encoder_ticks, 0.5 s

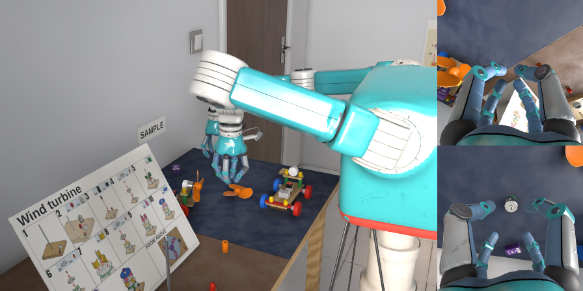R joints 77 29 -67 47 81 -85 -25, 609 -198 82, 0 1 -100, 54 84 1, 57, tips 0 -35 123, 35 0 123, 0 35 123, -35 0 123. L joints 108 42 -102 105 -74 64 -95, 423 104 157, 1 0 -100, -99 -14 -1, 19, tips 0 16 123, 16 0 123, 0 -16 123, -16 0 123. Torso joints 424. Base. Camera -31 1108 689, 41 -84 -37, -90 -43 -1
2929,2375,1290,2586,2968,1076,1762,57,0,-35,123,35,0,123,0,35,123,-35,0,123,3273,2531,882,3244,1206,2780,963,19,0,16,123,16,0,123,0,-16,123,-16,0,123,424,0,0,2048

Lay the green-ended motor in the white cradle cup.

2900,2346,1284,2547,2947,1116,1751,40,0,-26,123,28,0,123,0,27,123,-28,0,123,3273,2531,882,3244,1206,2780,963,19,0,16,123,16,0,123,0,-16,123,-16,0,123,424,0,0,2048
